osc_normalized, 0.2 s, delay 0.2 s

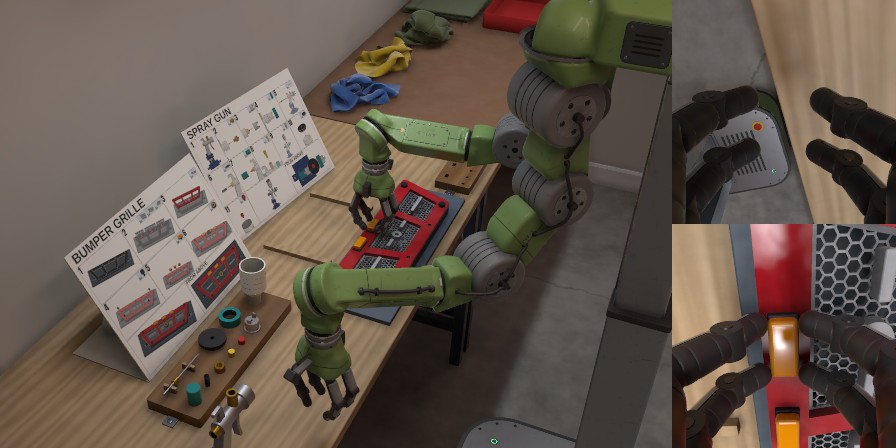R 508 -124 60, 0 0 -100, -100 2 0, 17, tips 18 -17 145, 18 17 146, -18 17 146, -18 -16 146. L 346 481 117, 0 0 -100, 96 -27 0, 29, tips 18 23 146, 18 -23 146, -18 -23 146, -18 23 146. Base. Camera -100 1379 1209, 35 -74 -58, -91 -42 0

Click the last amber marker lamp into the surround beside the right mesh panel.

[-0.005, -0.010, 0.060, 0.000, 0.000, 0.000, 0.66, 0.000, 0.000, 0.000, 0.000, 0.000, 0.000, 0.000, 0.006, -0.001, 0.000, -0.014, 0.004, 0.000, 0.000, 0.000, 0.000, 0.000, 0.000, 0.53, 0.000, 0.000, 0.000, 0.000, 0.000, 0.000, 0.000, 0.000, 0.000, 0.000, 0.000, 0.000, 0.000, 0.000, 0.000]
